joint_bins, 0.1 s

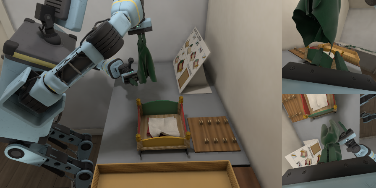R joints 154 8 -97 73 -65 96 -13, 530 -7 1116, 13 -3 -99, -97 22 -13, 2. L joints 68 34 -57 110 133 -15 -80, 494 -31 932, 26 -95 14, -96 -26 1, 38. Torso joints 355. Base. Camera 351 -964 1527, 12 81 -58, 98 -20 -7

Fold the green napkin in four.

128 128 128 128 128 128 128 11 128 128 128 128 128 128 128 59 128 128 128 128
